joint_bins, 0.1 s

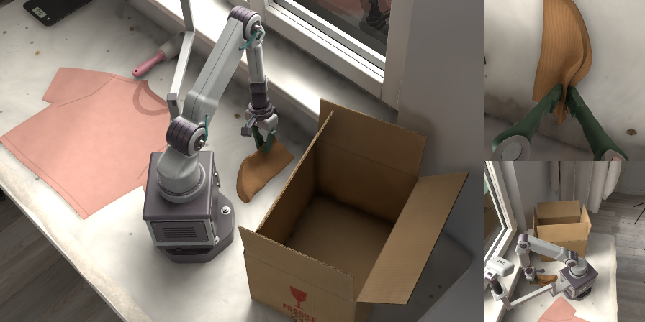R joints -56 53 125 -34 13 42, 191 232 53, 1 -21 -98, -74 65 -15, 4. Camera 304 -1025 1685, -9 59 -80, 100 3 -8

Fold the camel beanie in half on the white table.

135 128 129 134 123 116 0
